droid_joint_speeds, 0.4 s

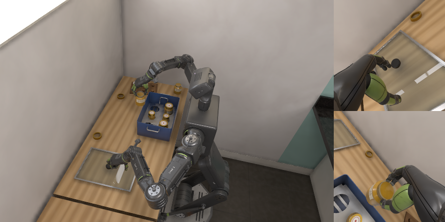R joints 104 66 -84 124 81 -74 42, 436 -215 269, -1 -1 -100, 94 33 -1, 45, tips 15 17 124, 24 78 125, 6 77 125, -10 43 56, -22 42 51. L joints 74 71 -89 128 44 -61 63, 430 255 87, -1 0 -100, -100 9 1, 76, tips 15 -1 124, 23 -92 126, 6 -93 125, -10 -40 66, -22 -39 60. Torso joints 465. Base. Camera 88 1067 1348, 9 -73 -68, -98 -20 9

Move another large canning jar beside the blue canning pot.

[-0.05, -0.79, -0.15, -0.18, -0.40, -0.12, 0.80, 0.68, 0.000, 0.000, 0.000, 0.000, 0.000, 0.000, 0.000, 0.000, 0.000, 0.000, 0.000, 0.000, 0.000, 0.000, 0.000, 0.00, 0.00, 0.00, 0.00, 0.00, 0.00, 0.00, 0.20, 0.000, 0.000, 0.000, 0.000, 0.000, 0.000, 0.000, 0.000, 0.000, 0.000, 0.000, 0.000, 0.000, 0.000, 0.000, 0.001, 0.000, 0.000, 0.000]
